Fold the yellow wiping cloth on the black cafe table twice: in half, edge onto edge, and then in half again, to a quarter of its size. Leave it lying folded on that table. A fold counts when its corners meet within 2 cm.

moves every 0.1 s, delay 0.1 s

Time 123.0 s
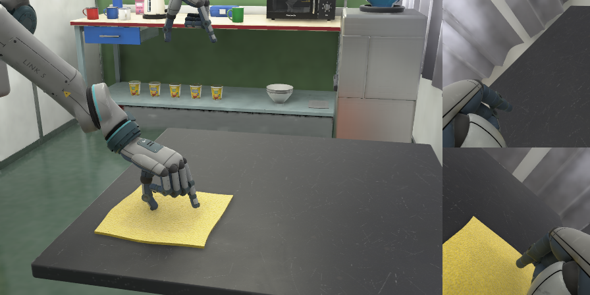C521 R478601456517598495594483472042t515506622i515590622m507536587r492531578l481532571e387502436 L481540540500600500405500532065t515510622i516397619m506464587r492469579l482468571e379464538

R504469481511499503500t501496499 L509512469497499501500t500488500i500511503e510501501
R508470471513499503500t500501500e484486488 L510514461496499501500t500496500i500504501r500500499e513500506
R511478464512499503500t499503500e486506474 L509515461496500501500t501483500i501516502m500501497r500501497l501500497e515501504
R514487463511499503500t499503500e487527462 L510517460497500500500t500494500i500507501m500500499r500500499l500500499e517504499
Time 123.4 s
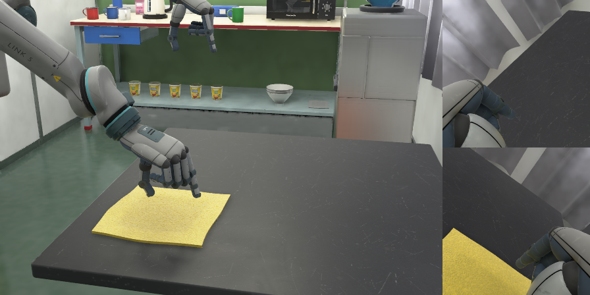C521 R480590448512599510596492472046t516502622i516590622m507536587r492531578l481532571e380498429 L485545527498600496405499532047t515498622i515408622m506464587r492469578l482468571e384465538

R517495465511499503500t499502500e492541463 L512521453496499501500t501481499i501519501m500501497r500501497l501500498e520507496
R515501472509499503500 L512524448495499501500t499506500i499493499m500499501r500500501l500499502e524511492
R508502486505499502500 L511526449495499501500m500499502e525513491
L510529450495499501500i499489499e525517487
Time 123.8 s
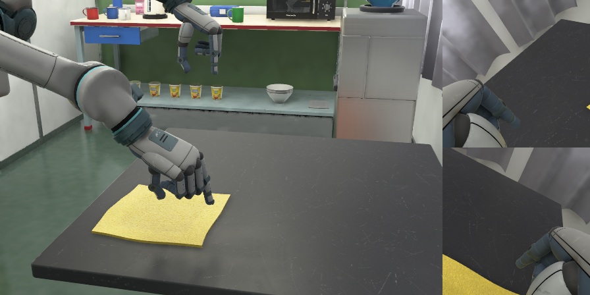C521 R486588435507597525596500472044t515504622i516590622m507536587r492531578l481532571e378512419 L490554506496599490405499531032t515488623i515417623m506464585r492469577l482468570e394470535

L509530453495499501500m500500501e525519487
R500500501 L508532453495499501500
L508535452495499501500l501500500e524525484
L506537455495499501500e523527484
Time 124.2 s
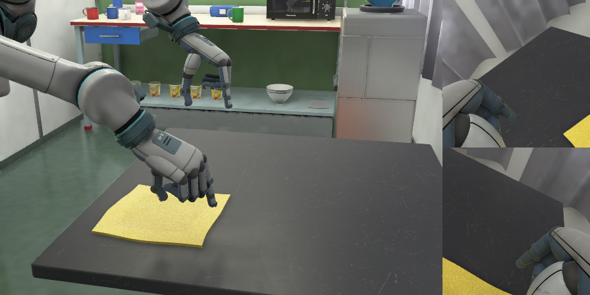C521 R486588435507597525596500472044t515504622i516590622m507536587r492531578l481532571e378512418 L493566488494599484404499530043t515495622i515411622m506464587r492469578l481467571e402476530

L504537460495499501500
L503534467495499500500
L501530474496499500500
L500524481
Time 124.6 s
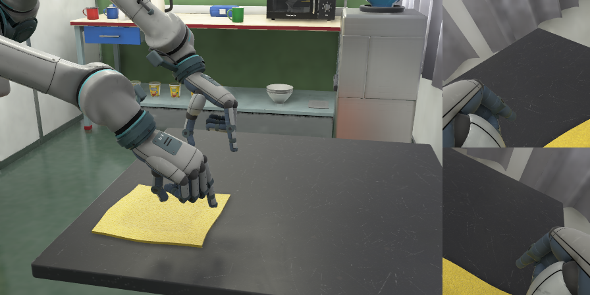C521 R486588435507597525596500472044t515504622i516590622m507536587r492531578l481532571e378512419 L495581470493597477404500528043t515495622i515411622m506464587r492469578l482467570e411488523

L500512490499500500500
hold
hold
hold
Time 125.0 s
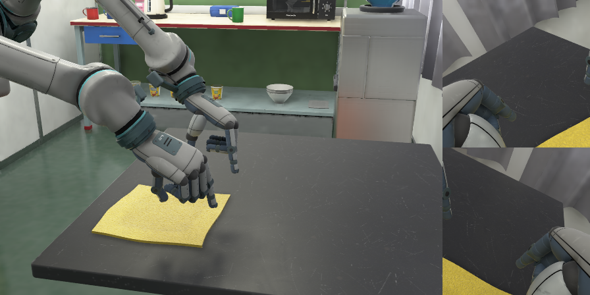C521 R486588435507597525596500473044t515504622i516590622m507536587r492531578l481532571e378512419 L495587465493597475404500528043t515495622i515411622m506464587r492469578l482467570e413493521

hold
L500501500
R503508500 L503509500
R508518500500500501500 L506520501500499502500
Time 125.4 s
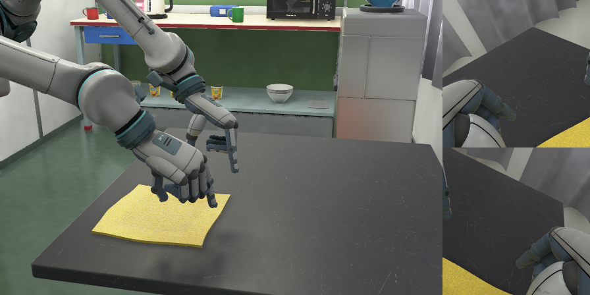C521 R486589435507597525596500473044t515504622i516590622m507536587r492531578l481532571e379513419 L496589465493597475404500528043t515495622i515411622m506464587r492469578l482467570e414494521

R511527501501499503500 L508528500501499503500
R511530501501499503500 L509531499501499503500
R507528500501499502500 L506528499
R504524501 L502524499500499501500
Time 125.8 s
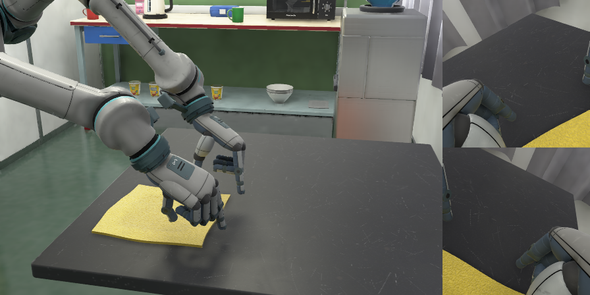C521 R490600435503596526596504474044t515504622i516590622m507536587r492531578l481532571e383521422 L498600465489596476404496527043t515495622i515411622m506464587r492469578l482467570e418502519

R502515501500500501500 L501515499500499501500
R500509501 L500508499
Rt500502500 L500506499
R499508501 L500506498
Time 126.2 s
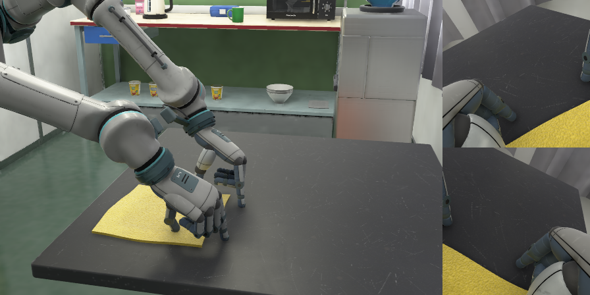C521 R491603436502596527596505474045t515504622i515590622m507536587r492531578l481532571e385526424 L499605465489596476404495526043t515495622i515411622m506464587r492469578l482467570e420507518

R500507501i499500500 L500506498t501500500
Rt500502500 L500507499
Lt501499500
R500507500i500499500
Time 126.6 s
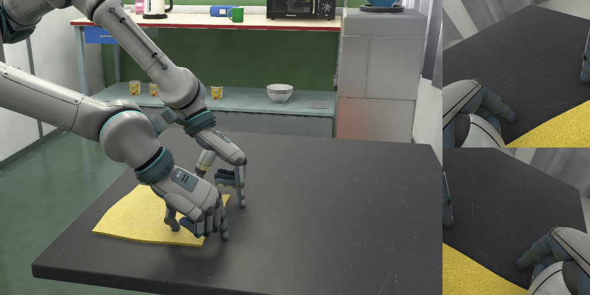C521 R491603436502596526596505474044t515504622i515591622m507536587r492531578l481532571e386526424 L499605465488596476404495526044t515496622i515411622m506464587r492469578l482467570e420508518

Rt501502500
Rt501502501
Rt500504500 Lt500496500i500504500
R500506500t500512500i500491501 Lt500488500i500511501
Rt500511500i500488501 Li500507501
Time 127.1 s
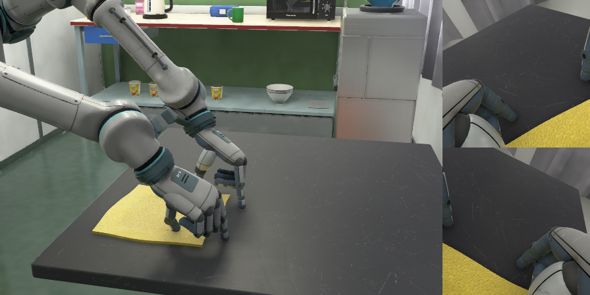C521 R491603436502596526596505474044t515505622i515591622m507536587r492531578l481532571e385526424 L499605465488596476404495526043t515496622i515411622m506464587r492469578l482467570e420508518

Ri500488501 Li500508500
Rt499502501i500492501 L500506499t499498500i500504500
Rt499499500i500489500m500499498r500500498l501500499 Li500508500m500501498r500500498l501500499
Rt499505500i501484500m500498496r500499496l502500497 Lt499492499i501515499m500502496r500501496l501501496
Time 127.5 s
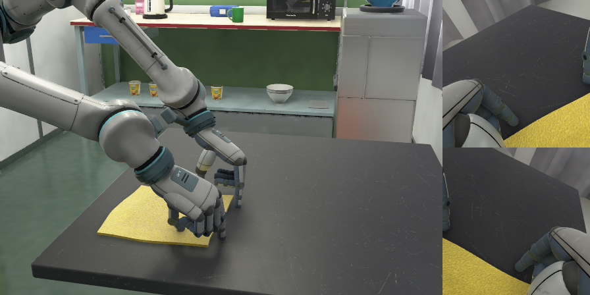C521 R491603436503596526596505474033t516512622i515584623m507536587r492531578l481532571e385526424 L499605465488596476404495526032t516489622i515419623m506464587r492469578l482467570e420508518

Rt500510499i502481499m500498496r500499496l502499496 Lt500486499i502519499m500502496r500501496
Rt500513498i502482498m500498496r500499496l502499496 Lt500485498i502516498m500502496r500501496l502501496
Rt499500500i499505500m500501503r500501503l500501502 Lt499493500i500505500m500502496r500501496l502500496
Rt498497501i498504501l499502504 Li499500500m500501496r500501496l501500496
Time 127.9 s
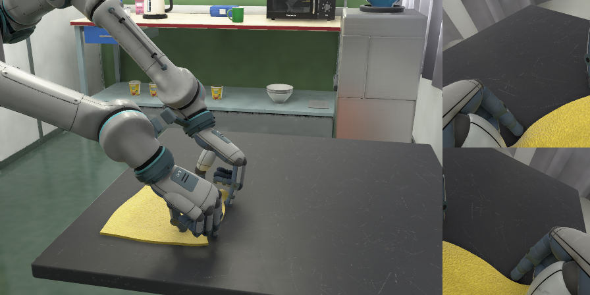C521 R491603436502596526596505474015t517520621i517566622m507534582r492530574l483531566e385526424 L498605465488596476404495526011t517478620i517438622m506466582r492470574l483469565e420508518

Rt499506501i499503501 L500506499t499493499i500505499m501501496r500501496l501501496
Rt499508500i499498500 Lt499488498i501511497m501501496r500501496l500501496
Rt499502500i500498500 Lm500501496r500501496
Rt499508498i501490498m500500498r500499497l501499499 L501506499t499491499i501506499m500501496r500501496l500500498
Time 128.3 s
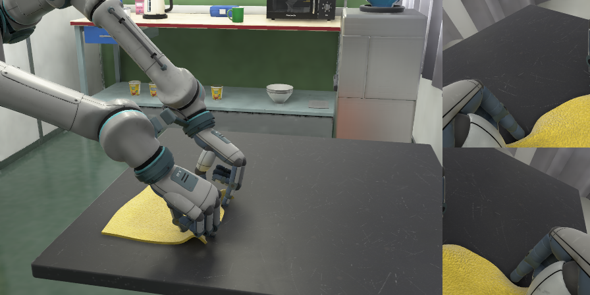C521 R491603436502596527596505474016t516521622i515568623m507536586r492531578l482533570e385526424 L498605465488596476404495526003t517473620i517443621m507468577r492471570l484470560e420508518

Rt500514497i502484497m500498496r500499496l501499496 L501506500i501503499m500500496r500500496l500499498
Rt500515496i502484496m500498496r500499496l502499496 L501507500t499492499i501507498m500500497
Rm500498496r500499496l502499496 Lt499489498i502510497m500500497r500500497
Rt499511498i502491497m500498496r500499496l501500496 Li501509497m500499498r500500497
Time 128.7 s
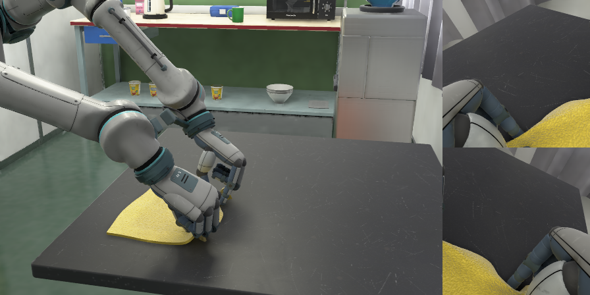C521 R491604436502596527596505474000t518531619i517554620m507534583r492530575l483532567e385526424 L498605465489596476404495526000t518467619i518447620m507468572r492472566l483469557e420508518

Rm500499496r500499496l501499496 L500507499t499486497i502512495m500499498
Rm500499496r500499496l501499496 Lt498485497i501512495r500499498
Rt499511498i501489496m500499496r500499496l501500496
Rt499512497i501488495m500499496r500499496
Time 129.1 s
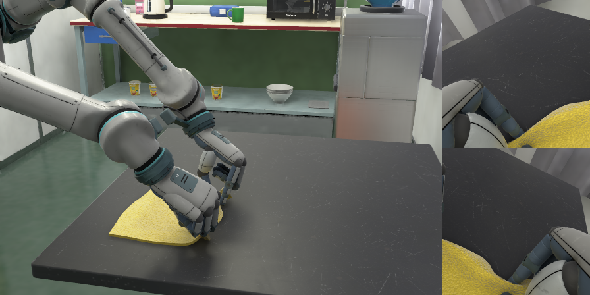C521 R491603436502596527596505474000t518535619i518553620m507532578r492529571l484530561e385526424 L498605465489596476404495526000t518465620i518447620m507467570r492472564l483469557e420508518

Rt499512497i502487495m500499496r500499496l500500498
R501505499t499513497m500500497r500500496l500500498 L501507500
R500498498499499497500i502486495m500500497 L499500501500500498500
R499490498498499494500m500501498r500500497 L498491502499499494500
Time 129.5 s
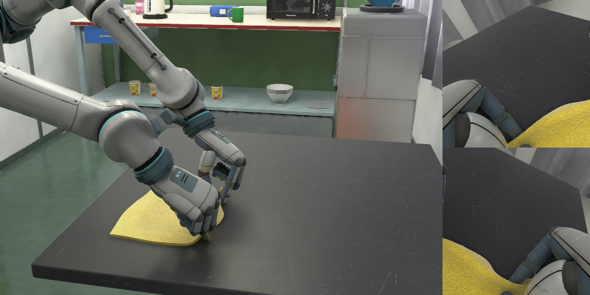C521 R491603436502596527596505474000t518537620i518554621m507531573r492528566l484531558e385526424 L498605464489596476404495526000t517464620i517446620m507467570r492471564l483469557e420508518

R496481499497499492500i503484494m500501498r500500497 L493481503498498491500i503515494
R490476502497498491500t499507498i502489496m500501498 L487474504498498490500t499493498i502511497l501500500
R485481504498498491500t499503499i501492497m500500499r499501498 L483479505498498492500t498497499i501507498l501500501
R485491508499498493500m500500501r499501499l500500502 L483489504498499493500t498497499m500500502r499499500l501500502
